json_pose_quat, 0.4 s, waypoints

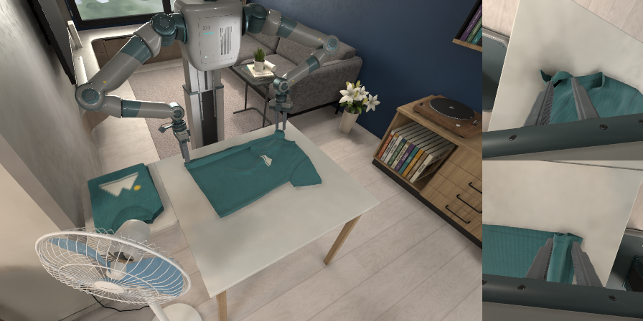R 332 -295 62, 22 0 -98, -98 0 -22, 36. L 336 305 63, 22 0 -98, 84 51 19, 34. Base. Camera 1283 -526 968, -62 37 -70, 48 87 3
{"right": {"position": [0.332, -0.295, 0.062], "rotation": [0.077, -0.702, 0.704, -0.077], "gripper": 0.036}, "left": {"position": [0.336, 0.305, 0.063], "rotation": [0.096, 0.492, 0.863, 0.055], "gripper": 0.034}, "base": [0.000, 0.000, 0.000]}

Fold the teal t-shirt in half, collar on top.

{"right": {"position": [0.345, -0.293, 0.103], "rotation": [0.064, -0.703, 0.705, -0.067], "gripper": 0.039}, "left": {"position": [0.343, 0.306, 0.104], "rotation": [0.088, 0.360, 0.928, 0.033], "gripper": 0.037}, "base": [0.000, 0.000, 0.001]}
